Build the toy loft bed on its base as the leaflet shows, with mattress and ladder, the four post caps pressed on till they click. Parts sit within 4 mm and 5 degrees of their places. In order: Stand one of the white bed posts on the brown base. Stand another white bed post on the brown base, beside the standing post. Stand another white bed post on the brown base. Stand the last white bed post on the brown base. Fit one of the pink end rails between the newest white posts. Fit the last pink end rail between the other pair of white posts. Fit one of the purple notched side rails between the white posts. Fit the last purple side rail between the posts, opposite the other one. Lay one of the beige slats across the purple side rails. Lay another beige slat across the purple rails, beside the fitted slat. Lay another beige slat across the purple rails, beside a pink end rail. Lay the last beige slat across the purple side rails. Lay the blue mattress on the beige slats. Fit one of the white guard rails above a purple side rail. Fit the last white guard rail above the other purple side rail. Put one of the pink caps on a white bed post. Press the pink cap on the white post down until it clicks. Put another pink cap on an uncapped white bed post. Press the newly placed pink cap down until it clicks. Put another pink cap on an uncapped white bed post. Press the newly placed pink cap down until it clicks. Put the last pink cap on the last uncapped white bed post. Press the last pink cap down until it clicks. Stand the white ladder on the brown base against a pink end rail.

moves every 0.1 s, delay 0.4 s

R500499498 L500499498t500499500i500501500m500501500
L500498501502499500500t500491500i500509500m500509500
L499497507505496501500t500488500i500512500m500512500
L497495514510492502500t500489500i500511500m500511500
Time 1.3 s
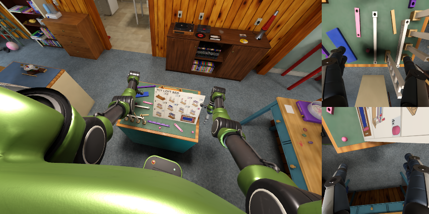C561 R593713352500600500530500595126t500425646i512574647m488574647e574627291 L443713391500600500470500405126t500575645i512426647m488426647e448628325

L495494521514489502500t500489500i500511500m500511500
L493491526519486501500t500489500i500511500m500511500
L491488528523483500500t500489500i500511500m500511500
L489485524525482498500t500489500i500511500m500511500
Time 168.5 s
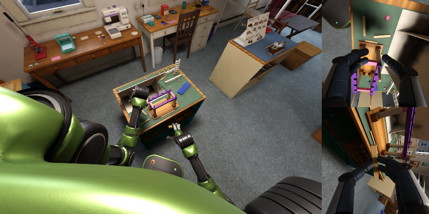C561 R524697320486557581490418556007t500487645i512512646m488511646e565651206 L463681359506600504442500581030t500524646i512477647m488477647e450654264

L506545479499499502500
L504535487
L502521493
hold
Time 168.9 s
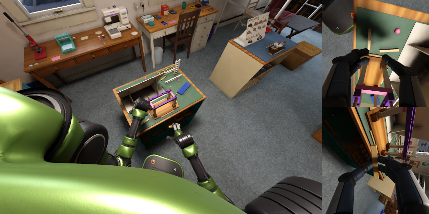C560 R524697320486557581490418556007t500487645i512512646m488511646e565651206 L462699348502600501441501580030t500524646i512477647m488477647e446653251

hold
hold
hold
hold
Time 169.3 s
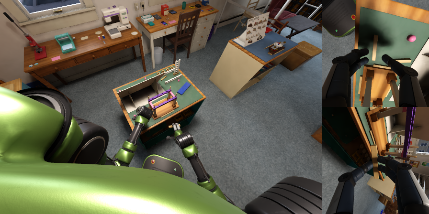C560 R524697320486557581490418556007t500487645i512512646m488511646e565651206 L464713343500600500440500580030t500524646i512477647m488477647e444653248

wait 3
L500499500
hold
hold
L500508500t500498500i500502500m500501500
L501517500t500495499i500504499m500504499
L502524500t500499500i500501500m500501500
L502526500t500496499i500504499m500504499
L501524500t500499500i500502500m500502500
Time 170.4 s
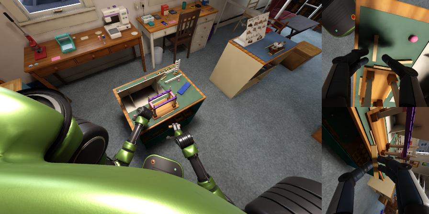C560 R524697320486557581490418556007t500487645i512512646m488511646e565651206 L464713342500600500440500580030t500524646i512477647m488477647e444653248

L500521499t500497500
L500514499t500500501
Lt500497500i500502500m500502500
Lt500501500i500501500m500500501
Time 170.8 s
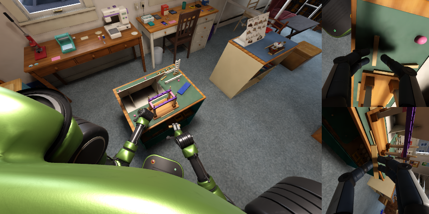C560 R524697320486557581490418556007t500487645i512512646m488511646e565651206 L464721343500600500440500580023t500520645i512480646m488480646e444653249

hold
Li500499500
Lt500502500
Lt500496500i500504500m500505500
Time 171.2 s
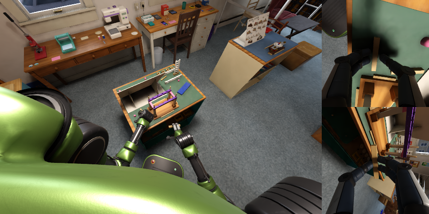C560 R524697320486557581490418556007t500487645i512512646m488511646e565651206 L464725343500600500440500580020t500518645i512481646m488481646e445653250

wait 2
Lt500496500i500504500m500505500
Li500504500m500505500
Lt500496500i500504500
Lt500499500i500501500m500501500
Lt500496499i500502499m500503499
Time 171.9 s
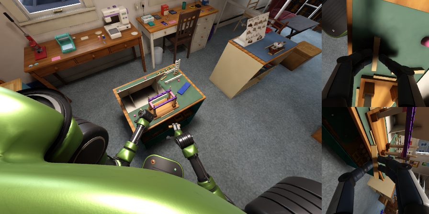C560 R524697320486557581490418556007t500487645i512512646m488511646e565651207 L465725343501600500440500580014t500516645i512485646m488485646e444653250

Lt500492497i500505498m500506498
Lt500491496i500507497m500507497
L500497499
L500488499499499501500t500491496i500507497m500508497
L500480499
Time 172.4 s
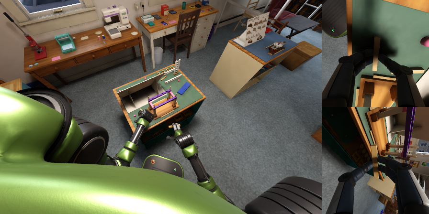C560 R524697320486557581490418556007t500487645i512512646m488511646e565651207 L464725343500600500440500580009t500514645i512488647m488488647e444653250

L500476499t500492497
L500480498
hold
hold
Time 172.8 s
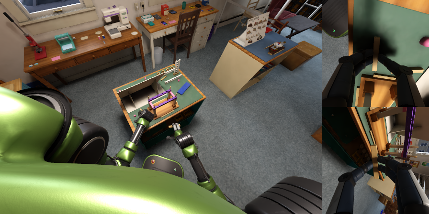C560 R524697320486557581490418556007t500487645i512512646m488511646e565651206 L464724343500600500440500580007t500513645i512488646m488489646e444653250

hold
hold
hold
hold
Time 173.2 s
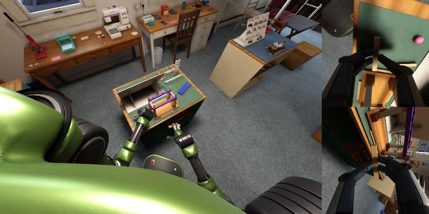C560 R524697320486557581490418556007t500487645i512512646m488511646e565651206 L465718343500600499439500579007t500513645i512488646m488489646e444653249

hold
L500490499502497498500
L502482498504493497500
L505474497506488494500
L509471495508483491500
L513468494511477487500
L516466492512472483500
L519463491513467479500
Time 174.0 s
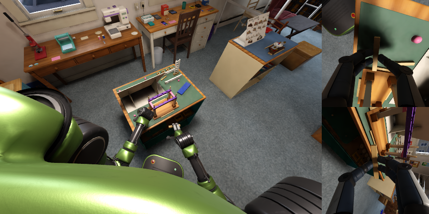C560 R524697320486557581490418556007t500487645i512512646m488511646e565651206 L465715342501600501437500578007t500513645i512488646m488489646e444653248

L522461490513463474500
L523461490511461471500
L523463490509460468500
L523465492506460467500
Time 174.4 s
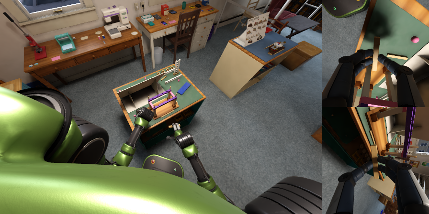C560 R524697320486557581490418556007t500487645i512512646m488511646e565651206 L469705341513598514420502560007t500513645i512488646m488489646e441652244

L522468493502459467500
L520471495498458468500
L519474496496458469500
L518478497493458470500
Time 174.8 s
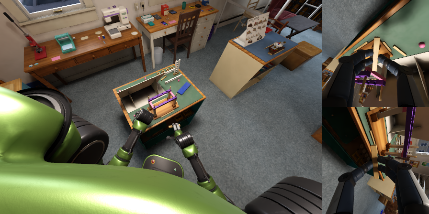C560 R524697320486557581490418556007t500487645i512512646m488511646e565651207 L477692339531587538406524522007t500513645i512488646m488489646e437650238

L516481498492458471500
L514484500491457471500
L513487501490456472500
L512489502490455473500
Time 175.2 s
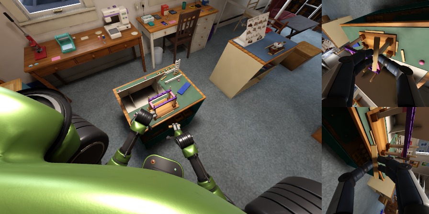C560 R524697320486557581490418556007t500487645i512512646m488511646e565651207 L485681337539573556421558479007t500513645i512488646m488489646e435649237

L511491503491455474500
L510493505492455474500
L510494507493455473500
L510496509493456472500
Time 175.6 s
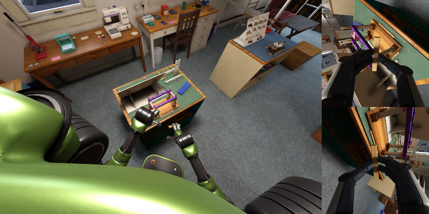C560 R524697320486557581490418556007t500487645i512512646m488511646e565651206 L489676337532567566458573446007t500513645i512488646m488489646e436650240

L510497512493457471500
L510497516492457470500
L510498521491458469500
Rt500509496m500493497 L511499526489459469500
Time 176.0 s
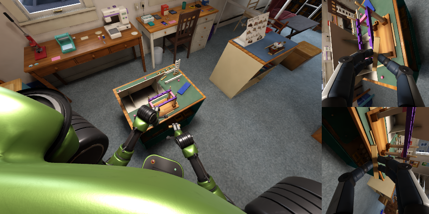C560 R524697320486557581490418556007t500487645i512512646m488511646e565651206 L493673339513567573522570432007t500513645i512488646m488489646e437651243

L511500531487461468500
L511501537483462468500
L510502539481466470500
L507501529485476479500
